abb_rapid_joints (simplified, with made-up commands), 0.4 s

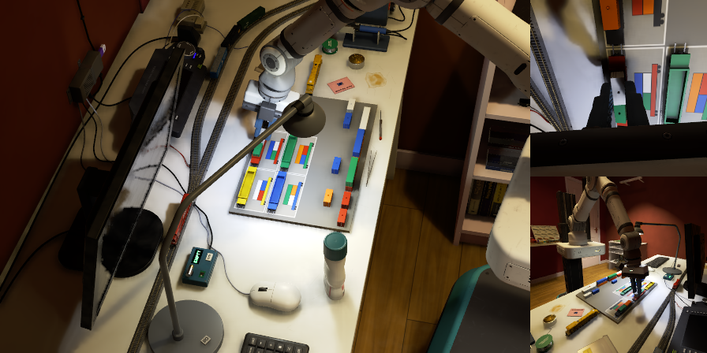R joints 1 55 87 12 28 66, 705 10 43, 18 10 -98, -96 -21 -20, 14. Torso joints 417. Base. Camera 68 1209 1421, 31 -59 -75, -90 -43 -4
MoveAbsJ [1.0,54.8,87.4,12.2,28.0,66.1], v10, fine, tool0;
g_MoveTo 13.6;
Set_torso [416.8];
Set_base [0.0,0.0,0.0];

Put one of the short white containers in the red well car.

MoveAbsJ [0.4,59.2,77.5,5.6,42.1,73.2], v100, fine, tool0;
g_MoveTo 10.8;
